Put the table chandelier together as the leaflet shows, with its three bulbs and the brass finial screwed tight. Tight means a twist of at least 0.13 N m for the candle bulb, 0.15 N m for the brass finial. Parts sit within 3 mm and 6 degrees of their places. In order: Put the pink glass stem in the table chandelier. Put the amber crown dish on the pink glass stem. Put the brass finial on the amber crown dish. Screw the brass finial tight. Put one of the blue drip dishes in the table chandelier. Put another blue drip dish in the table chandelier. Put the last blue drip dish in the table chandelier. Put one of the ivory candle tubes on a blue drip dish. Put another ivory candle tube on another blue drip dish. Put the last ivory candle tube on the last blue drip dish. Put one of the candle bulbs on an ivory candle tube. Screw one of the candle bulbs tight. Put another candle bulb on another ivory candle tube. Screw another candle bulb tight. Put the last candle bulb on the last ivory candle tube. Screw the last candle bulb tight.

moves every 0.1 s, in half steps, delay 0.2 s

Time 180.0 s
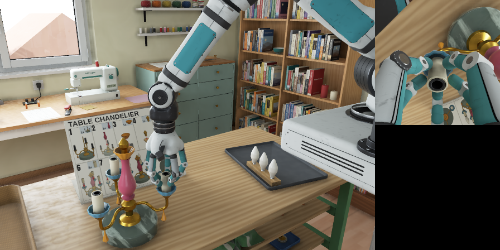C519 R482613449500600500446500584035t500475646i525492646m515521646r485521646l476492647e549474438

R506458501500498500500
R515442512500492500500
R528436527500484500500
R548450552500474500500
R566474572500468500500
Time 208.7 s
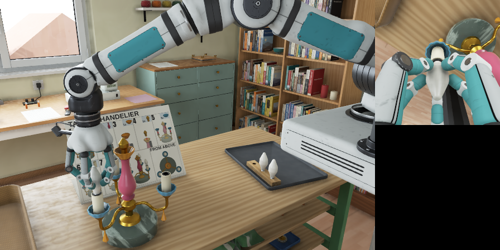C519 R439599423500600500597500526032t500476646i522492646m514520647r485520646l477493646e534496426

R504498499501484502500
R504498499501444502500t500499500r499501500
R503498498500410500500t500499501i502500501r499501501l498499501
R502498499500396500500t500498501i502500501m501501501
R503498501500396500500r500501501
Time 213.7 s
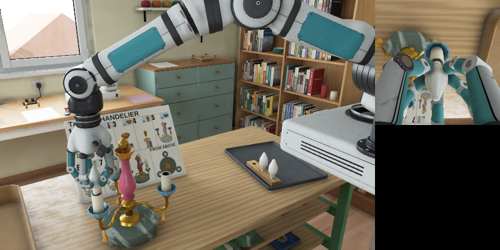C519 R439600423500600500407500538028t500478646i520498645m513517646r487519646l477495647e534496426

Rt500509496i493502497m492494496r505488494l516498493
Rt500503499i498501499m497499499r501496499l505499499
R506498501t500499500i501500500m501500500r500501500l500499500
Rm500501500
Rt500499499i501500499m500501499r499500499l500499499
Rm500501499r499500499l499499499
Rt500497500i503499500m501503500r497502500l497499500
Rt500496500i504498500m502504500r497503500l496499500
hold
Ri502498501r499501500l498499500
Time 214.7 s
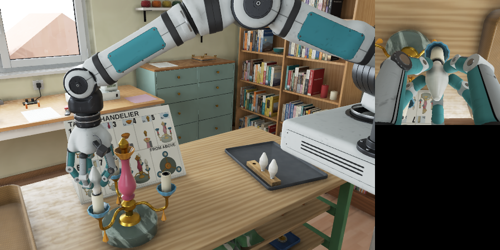C519 R439600423500600500407500538034t500475646i523497645m514519646r486521646l475494647e534496426

Ri501497501l500498499
Ri501497501
Rm501501501l501499500
Ri501498501
hold
R503492501t500497500i503498500m502502500r498502500l498499500
R504476502500502500500i503499500
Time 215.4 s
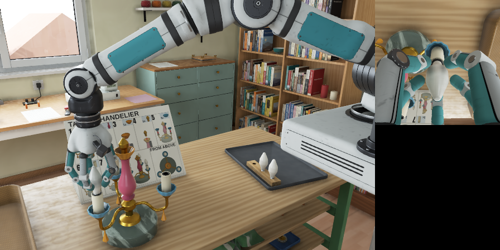C519 R439600423500600500408500538041t500471646i527492646m517523647r484523646l472491647e534496426

R506456501
R506434501
R509416503m500501500
R532412515500496500500
R558424526500492500500
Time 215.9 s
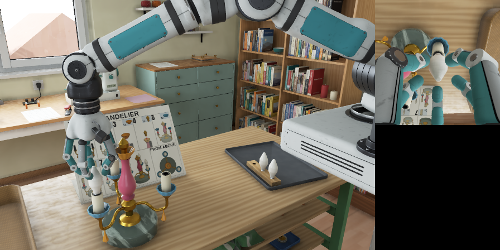C519 R439589424500600500408500539046t500468646i530490646m518525647r482525646l470491647e536492426

R582452539500486500500
R596482546500482500500
R600504548499482498500
R598516547501482497500
R598522547502482499500
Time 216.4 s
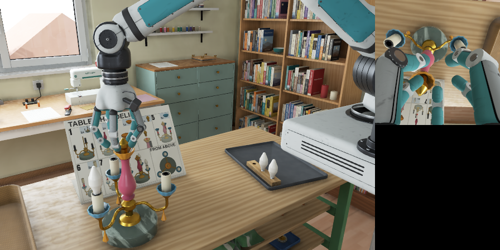C519 R458577433499600500404499528047t500469646i530490646m518526647r482525646l470491647e550473430

R598526547500482500500
R598526547500482500500
R598526547502480499500
R598526547502480499500
R596526548501482497500
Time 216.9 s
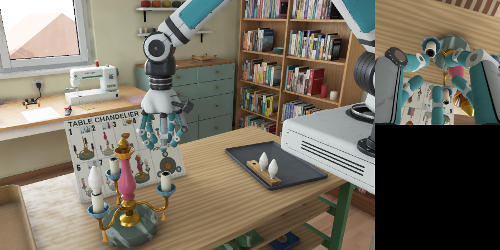C519 R483584446499600500401499512047t500469646i530490646m518526647r482525646l470491647e564461435

R595528551501482497500
R593528555500482500500
R591528559500482500500
R588526561502482499500
R587528564502482499500
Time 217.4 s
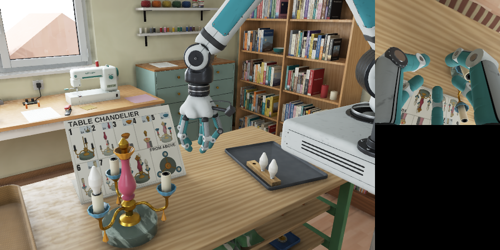C519 R508591460499600499400499494047t500469646i530490646m518526647r482525646l470491647e575455439

R584528566502482499500
R582528570502482499500
R579526574502482499500
R576526576500482500500
R573528579500480500500
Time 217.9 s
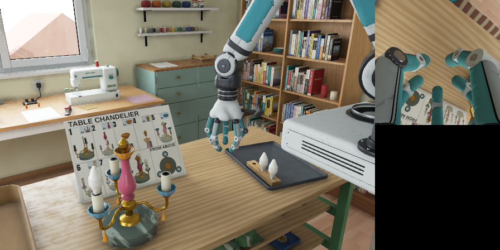C519 R530599478500600500403500477047t500469646i530490646m518526647r482525646l470491647e581454447

R571528580502480499500
R571528580502482499500
R571526580502482499500
R572528581503482501500
R571528583503482501500
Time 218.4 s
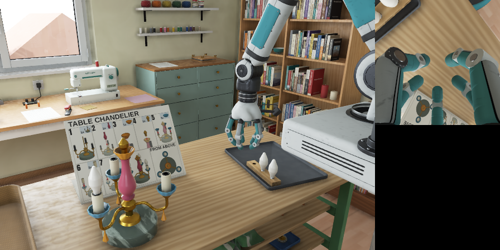C519 R549607499500600499408499460047t500469646i530490646m518526647r482525646l470491647e584456460

R570530581502482499500
R568534579502482499500
R566536576502482499500
R559538566502482499500
R546540553502482499500
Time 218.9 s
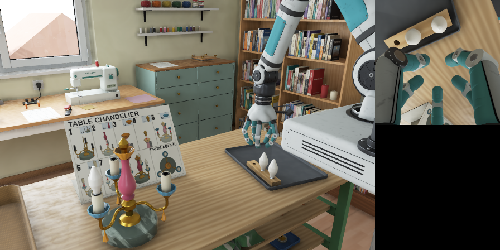C519 R567616520499600499416499445047t500469646i530490646m518526647r482525646l470491647e589463475

R529538531502486499500
R513530515503490501500
R505516504
hold
hold
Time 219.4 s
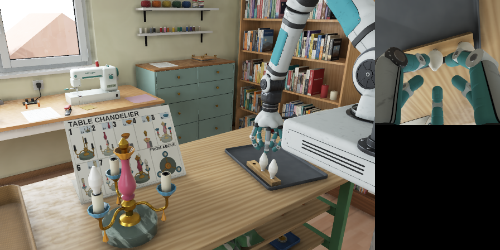C519 R575625530499600500424499435047t500469646i530490646m518526647r482525646l470491647e592471487

hold
hold
hold
R500500500
hold
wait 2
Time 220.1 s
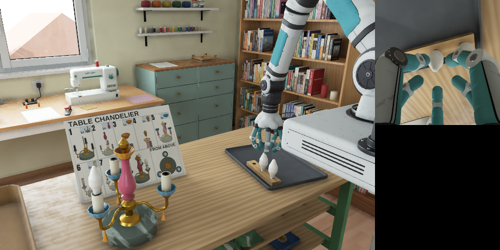C519 R575626530499600500424500435047t500469646i530490646m518526647r482525646l470491647e592472488

R498500501
R495506503
R495512503
R498516501
R502528499
R502540499
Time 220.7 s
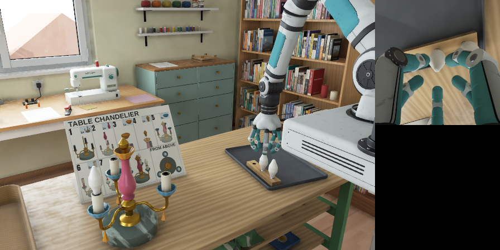C519 R574628531499600500424500435047t500469646i530490646m518526647r482525646l470491647e591473489

R502544499
R502542499t500501500i499500500m499498500r501499500l502500500
R502532499t500501500m499499500
R502522499t500504498i493502497m496494497r504495497l507502497
Rt500500501i499500500m499499500r500500501l501501500
